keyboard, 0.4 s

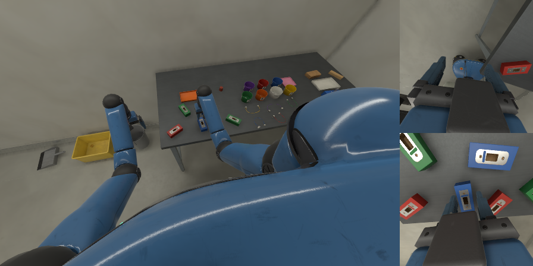R 17 714 527, -2 100 6, 96 0 28, 47. L -375 664 397, 0 100 0, 92 0 40, 94. Camera 788, 0 87 49, 100 0 0

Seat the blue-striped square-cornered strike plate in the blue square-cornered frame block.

R> d19 r42 s27 i7 j2 z47
